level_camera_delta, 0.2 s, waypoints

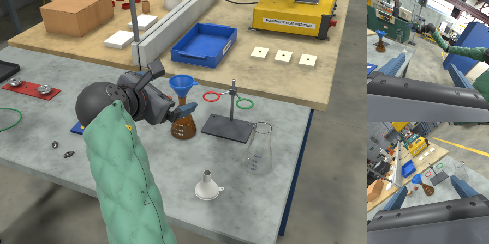R -42 416 641, 50 37 79, 74 29 -60, 110. L -628 379 670, 92 7 -37, -36 -15 -92, 110. Camera 1585, -2 62 79, 100 3 0

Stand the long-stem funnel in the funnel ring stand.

R494505548485505508500 L500500500500500500500
